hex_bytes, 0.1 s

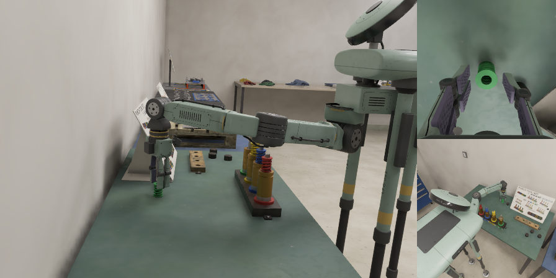R -148 429 1233, 0 100 0, -63 0 77, 50. Base. Camera 485, 1 22 98, 100 -5 0

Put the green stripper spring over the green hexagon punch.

8007FE84F800800800952800800800
